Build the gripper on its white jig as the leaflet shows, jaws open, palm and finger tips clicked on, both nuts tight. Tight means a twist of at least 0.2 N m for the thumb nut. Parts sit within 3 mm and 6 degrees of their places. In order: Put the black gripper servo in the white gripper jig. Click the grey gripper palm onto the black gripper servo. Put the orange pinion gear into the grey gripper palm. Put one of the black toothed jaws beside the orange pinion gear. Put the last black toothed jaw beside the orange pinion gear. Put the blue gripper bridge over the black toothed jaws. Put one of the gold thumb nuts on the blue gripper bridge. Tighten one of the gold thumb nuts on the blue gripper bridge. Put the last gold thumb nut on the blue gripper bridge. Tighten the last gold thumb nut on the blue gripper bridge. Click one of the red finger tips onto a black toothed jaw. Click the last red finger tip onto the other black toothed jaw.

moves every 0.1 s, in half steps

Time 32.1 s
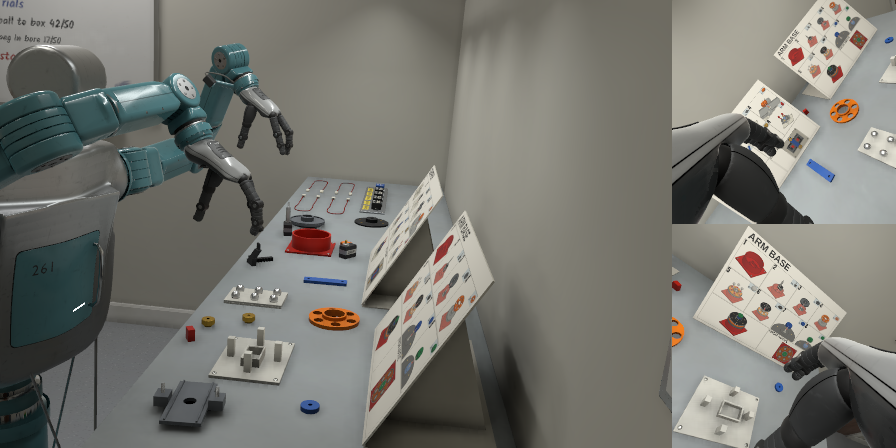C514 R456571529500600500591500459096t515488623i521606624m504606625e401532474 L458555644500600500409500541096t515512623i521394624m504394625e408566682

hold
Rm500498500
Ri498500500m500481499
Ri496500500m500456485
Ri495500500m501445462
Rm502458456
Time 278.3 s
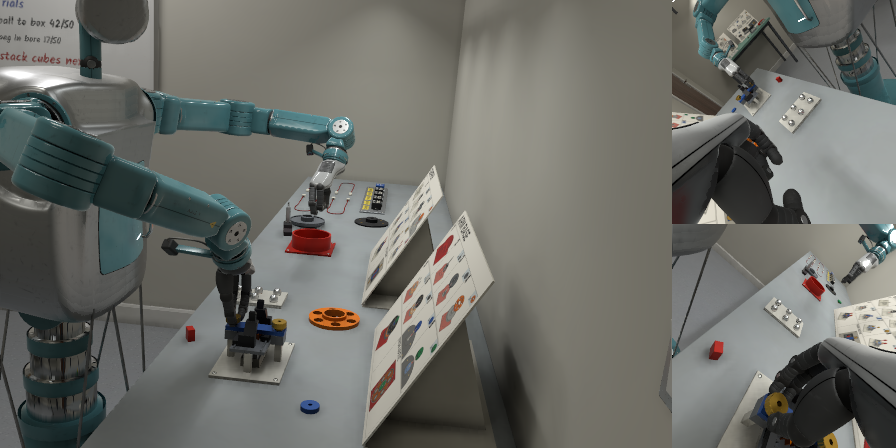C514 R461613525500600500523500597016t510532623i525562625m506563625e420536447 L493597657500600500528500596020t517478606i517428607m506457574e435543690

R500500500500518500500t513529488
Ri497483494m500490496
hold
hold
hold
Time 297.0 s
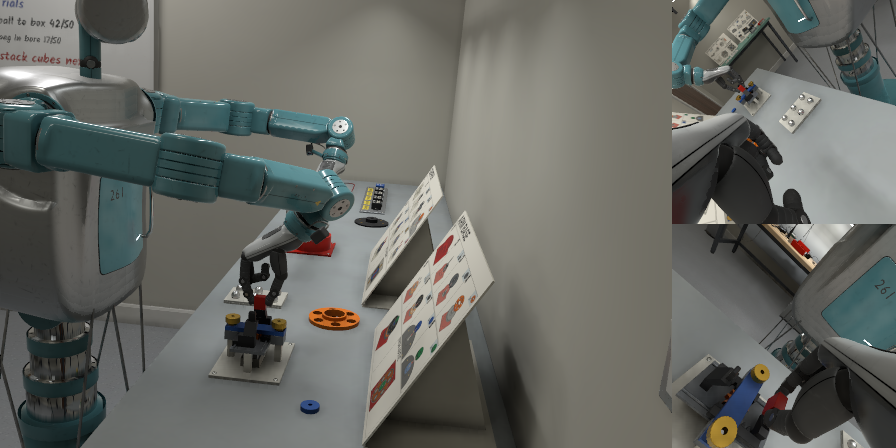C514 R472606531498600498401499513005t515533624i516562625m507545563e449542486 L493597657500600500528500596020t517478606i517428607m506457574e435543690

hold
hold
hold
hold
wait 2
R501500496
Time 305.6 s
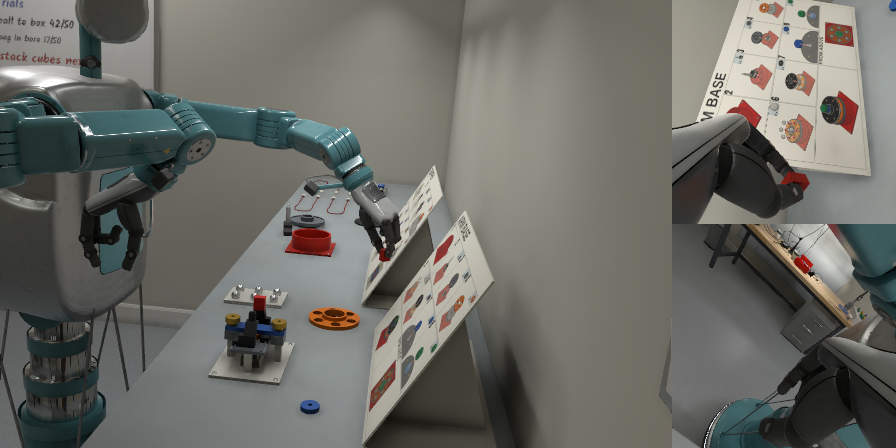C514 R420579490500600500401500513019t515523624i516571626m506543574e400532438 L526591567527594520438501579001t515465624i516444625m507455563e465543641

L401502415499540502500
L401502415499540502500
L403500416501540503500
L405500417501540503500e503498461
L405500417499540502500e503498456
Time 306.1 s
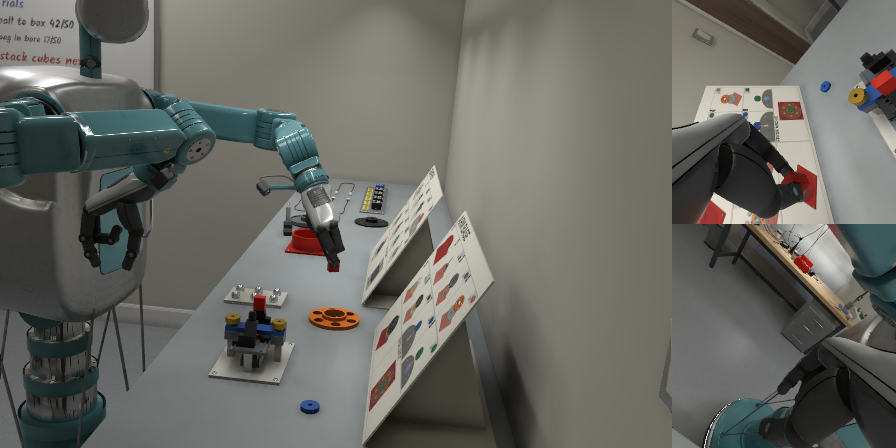C514 R420579490500600500401500513019t515523624i516571626m506543574e400532438 L500591545531594510471499596001t515465624i516444625m507455563e466543634

L404502419499540502500e502500452
L404502419500538500500e500502447
L411504423500536500500e497504444
L421510431500532500500e494508447
L435518445499524502500e494514453
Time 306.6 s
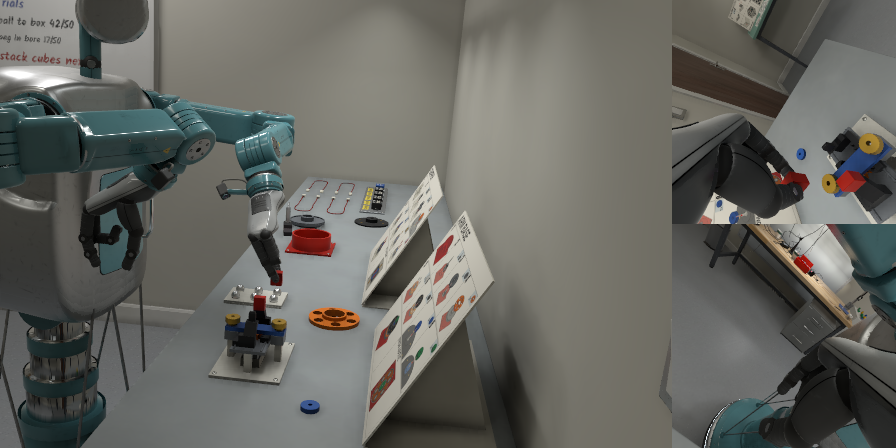C514 R420579490500600500401500513019t515523624i516571626m506543574e400532438 L476592524533594499505499600001t515465624i516444625m507455563e465544620

L450526456497514501500e493518461
L470530472497508501500
L485532488500504500500
L496526499t505477491
hold
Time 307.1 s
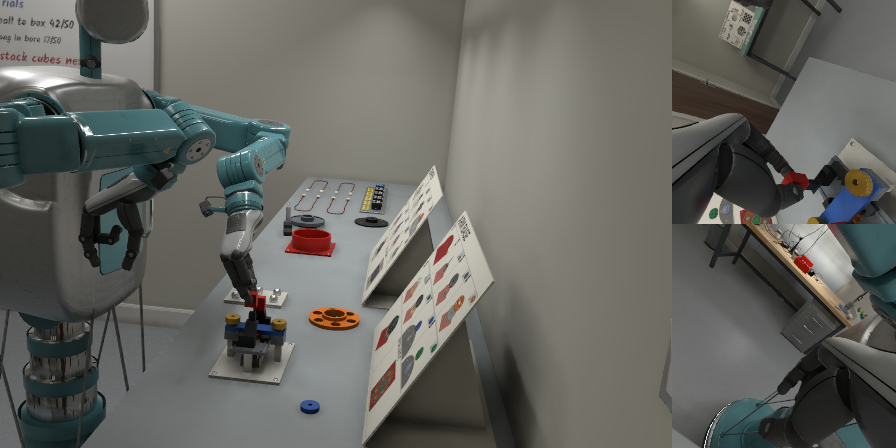C514 R420579490500600500401500513019t515523624i516571626m506543574e400532438 L469600517533594497512499599001t515465624i516444625m507455563e464548614

hold
hold
L502502501499500502500
L503504499496500505500
L503504499496500505500
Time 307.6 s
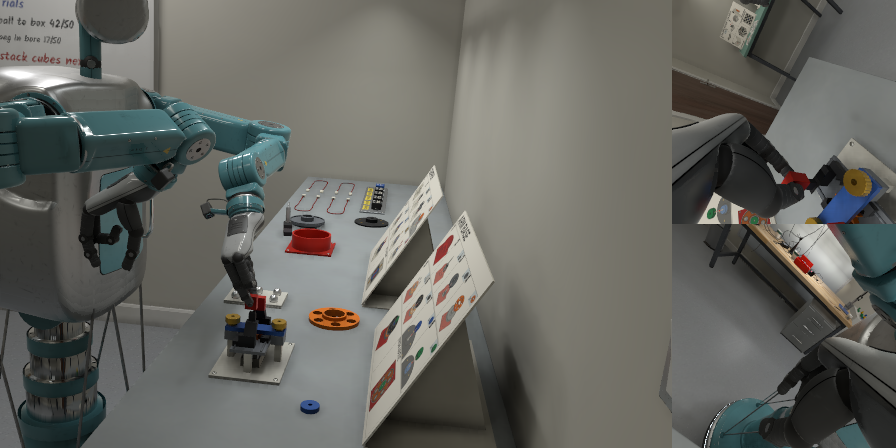C514 R420579490500600500401500513019t515523624i516571626m506543574e400532438 L469601517531595495512501599001t516465624i516444625m507455563e464549614

L503504497
L503504497
L503506497
L503508497
L501510498
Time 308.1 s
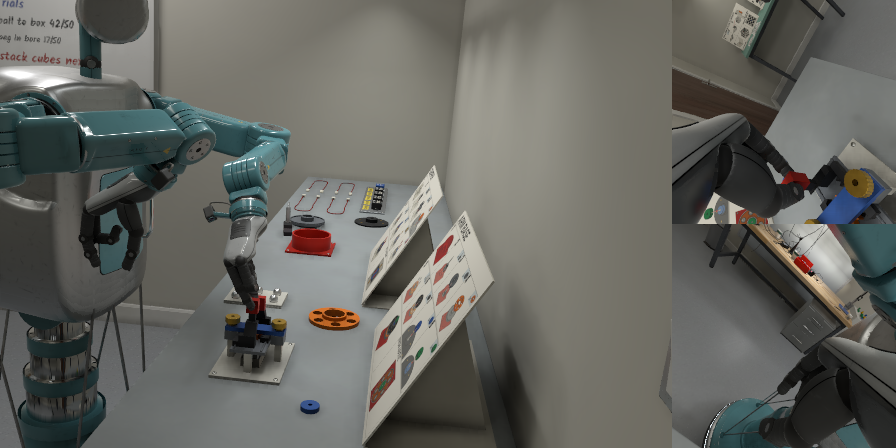C514 R420579490500600500401500513019t515523624i516571626m506543574e400532438 L470602516530595495512502599001t516465624i516444625m507455563e464550614

L500510500
L500512500
L500514500
R500500500 L500516500
L500516500
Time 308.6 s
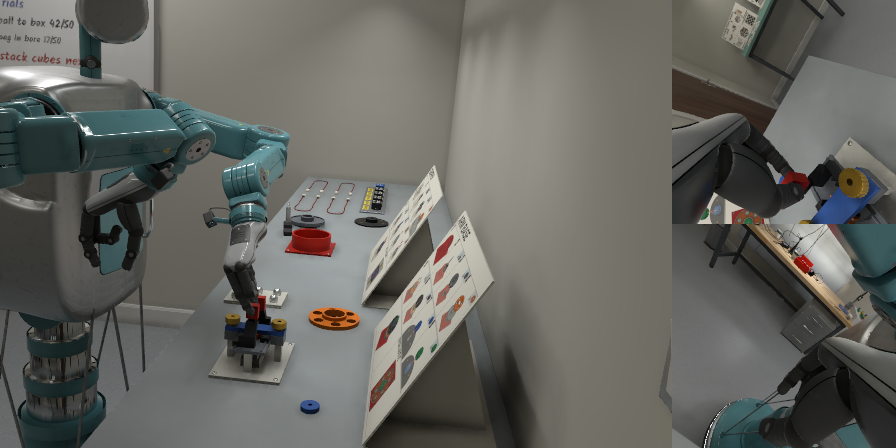C514 R420579490500600500401500513019t515523624i516571626m506543574e400532438 L470604516530595494512502599001t515465624i516444625m507455563e463552614

L500516500
L500518500
L502522501
L501500498500500500500
L500492500
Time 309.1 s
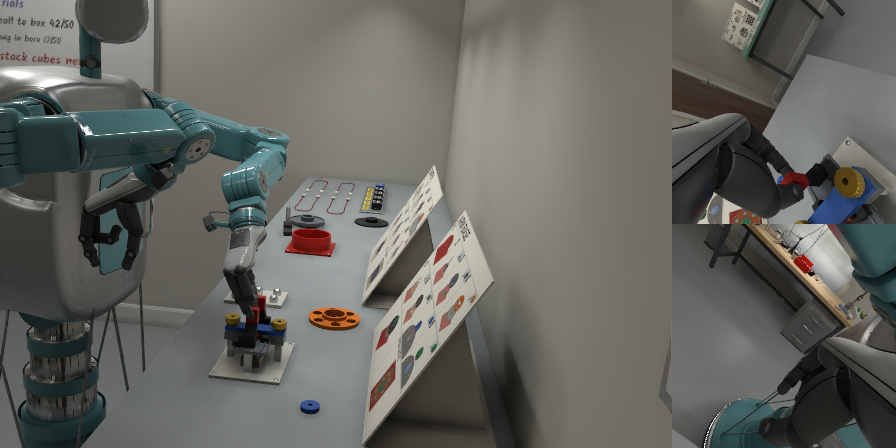C514 R419579490500600500401500513019t515523624i516571626m506543574e400532438 L470606516530595494512502599001t515466624i516444625m507455563e463553614

hold
L500498500
hold
hold
L501498504502500501500
L500500506
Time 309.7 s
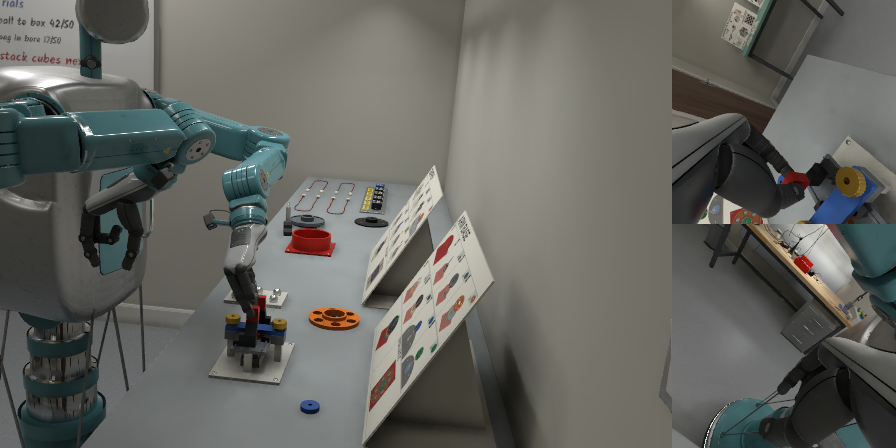C514 R420579490500600500401500513019t515523624i516571626m506543574e400532438 L470605517530595495512502599001t516466624i516444625m507455563e463553614

L501500504
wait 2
L501500504
L500500506
L500500506
hold
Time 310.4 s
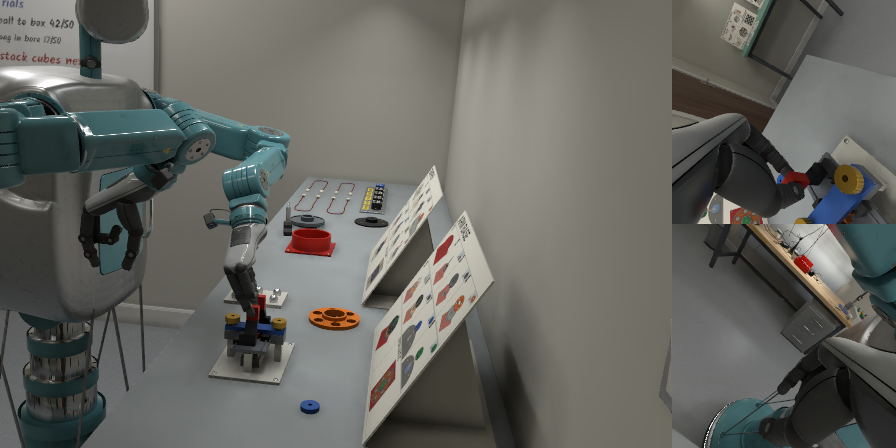C514 R419579490500600500401500513019t515523624i516571626m506543574e400532438 L470605517530595495512502599001t516465624i516444625m507455563e463553615

L501500503
hold
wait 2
Lt502488496i502511496
Lt500501500i500501500
Li500499500
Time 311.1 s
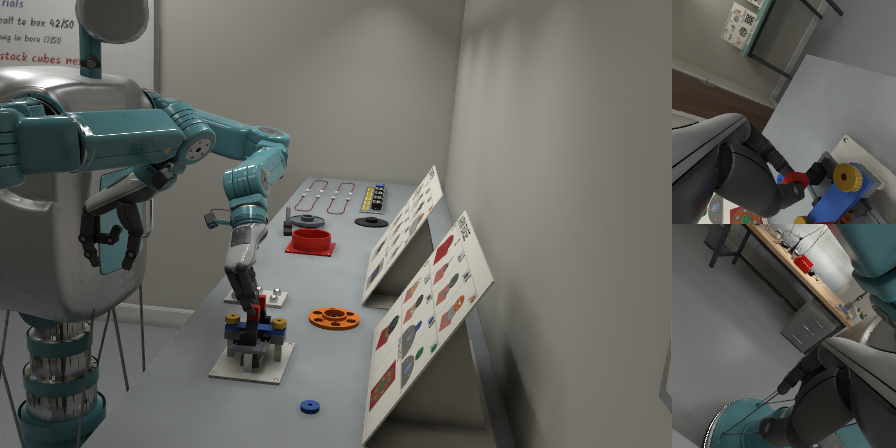C514 R419579490500600500401500513019t515523624i516571626m506543574e400532438 L470605518530595495512502599002t516466624i516442625m507455563e463553615

Lt500502500i500499500
Lt500502500i500499500
Lt500503500i499498499
Lt500507500i499491499m500501504
Li500490499
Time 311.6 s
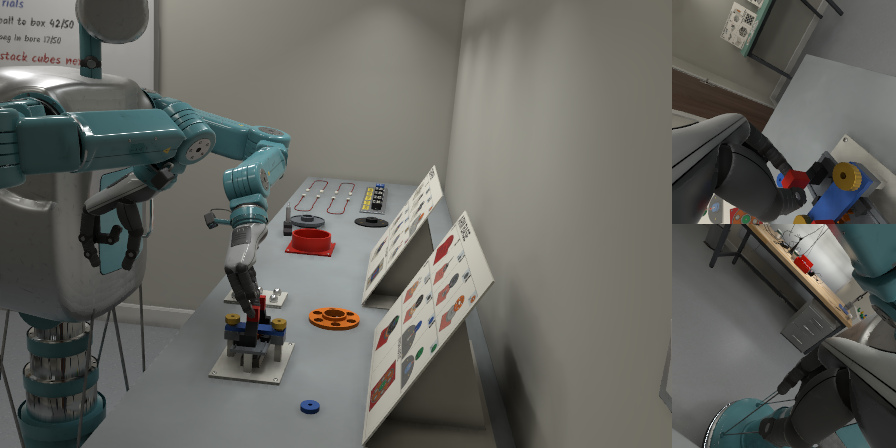C514 R420579490500600500401500513019t515523624i516571626m506543574e400532438 L470605518530595495512501599011t516472624i515436625m507456565e463553615

Li500493500m500502505
Lm500500506
L498484499i500501501m499500506
L498456499m499499505
L482432502i500501500
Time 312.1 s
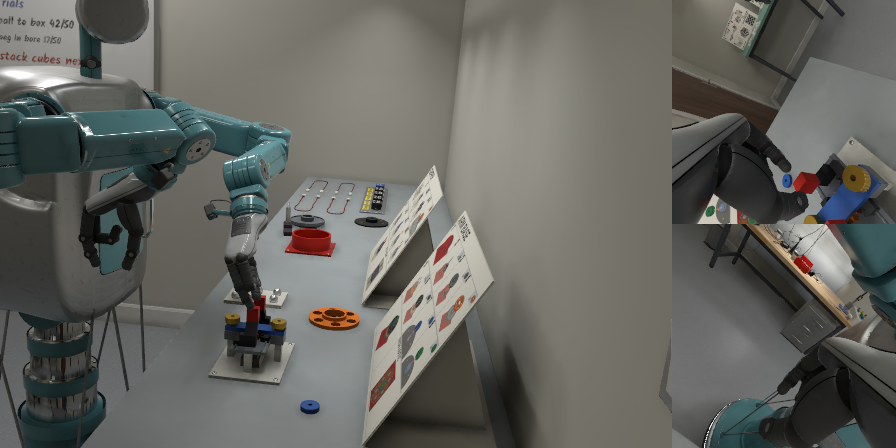C514 R420579490500600500401500513019t515523624i516571626m506543574e400532438 L469599518530595495512502599016t516474624i515431626m506457573e464550616

L450418503
L432422505
L434436506e502458494
L454460505
L478482503m500500501
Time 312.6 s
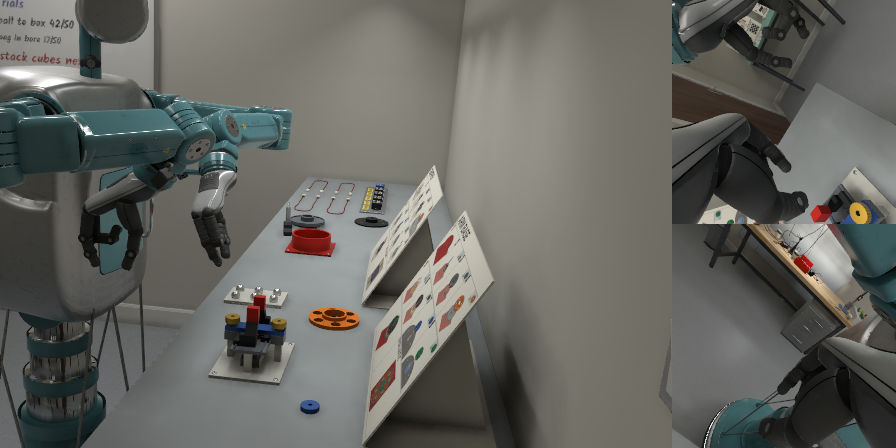C514 R419579490500600500401500513019t515523624i516571626m506543574e400532438 L455583519530595495512502599016t516475624i515432625m506456574e465540615

hold
hold
hold
hold
hold
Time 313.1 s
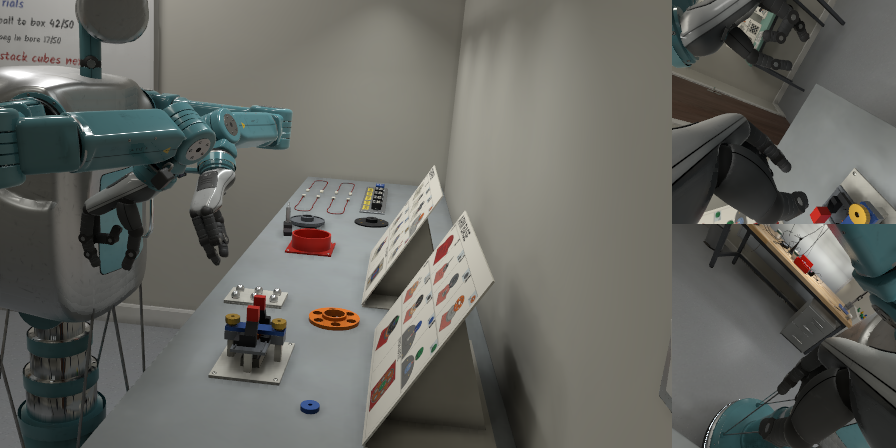C514 R419579490500600500401500513019t515523624i516571626m506543574e400532438 L455583519530595495512502599016t516475624i515432625m506456574e465540615

hold
hold
hold
hold
hold
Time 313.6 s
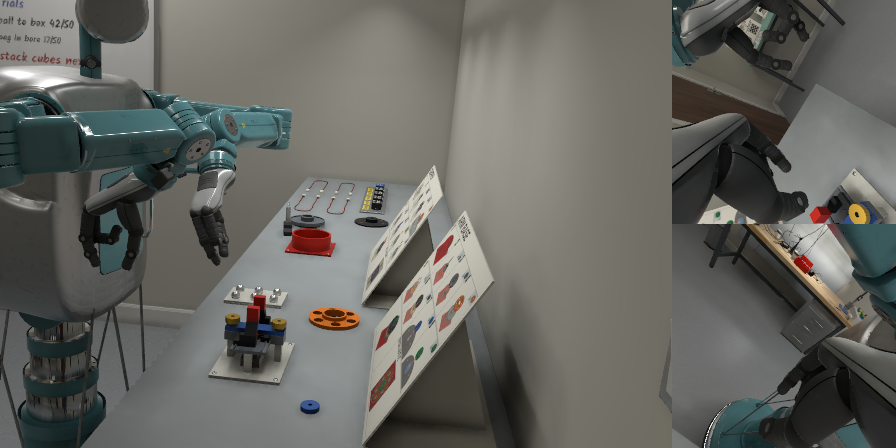C514 R420579490500600500401500513019t515523624i516571626m506543574e400532438 L455583519530595495512502599016t516475624i515432625m506456574e465540615

done
